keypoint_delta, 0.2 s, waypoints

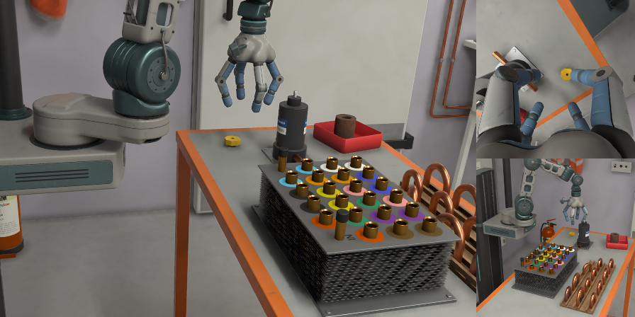R 48 404 1369, 0 100 0, -34 0 94, 80, tips 0 -49 157, 49 0 157, 0 49 157, -49 0 157. Base. Camera 531, 2 38 93, 100 -6 0

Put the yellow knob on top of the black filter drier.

R470560514499501505502500497t500499500i501500500m500500500r500500500 B500500500
